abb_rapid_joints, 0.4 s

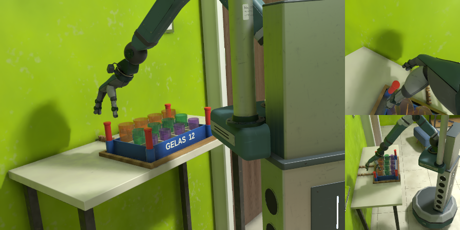R joints -49 29 106 6 24, 432 476 155, -13 23 -97, 86 51 0, 96, tips 15 -11 123, 21 104 125, 4 105 125. Torso joints 612. Base. Camera -848 504 411, 96 -19 -22, -22 -97 -8
MoveAbsJ [-49.4,28.7,106.1,5.6,24.1], vmax, fine, tool0;
g_MoveTo 96.0;
Set_thumb [15.4,-11.5,123.2];
Set_index [21.2,103.7,124.8];
Set_middle [4.1,105.0,125.1];
Set_torso [611.8];
Set_base [0.0,0.0,0.0];

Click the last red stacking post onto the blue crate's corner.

MoveAbsJ [-49.4,32.0,106.8,1.5,24.1], vmax, fine, tool0;
g_MoveTo 60.5;
Set_thumb [15.5,11.0,124.3];
Set_index [21.2,80.2,125.3];
Set_middle [4.2,83.1,125.0];
